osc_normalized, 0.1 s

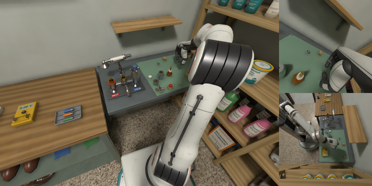R 628 -361 938, 8 -2 -100, 99 -13 8, 10, tips 24 45 155, 25 89 157, 9 62 105, -14 57 94, -30 55 85. Base. Head -17 49. Camera 16 132 1416, 63 -19 -75, -30 -96 0

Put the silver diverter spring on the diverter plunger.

[0.061, 0.062, 0.001, 0.003, 0.001, 0.118, 0.86, 0.000, 0.000, 0.000, 0.000, 0.000, 0.000, 0.000, 0.000, 0.000, 0.000, 0.000, 0.000, 0.000, 0.000, 0.000, 0.000, 0.000, 0.000, 0.000, 0.000]
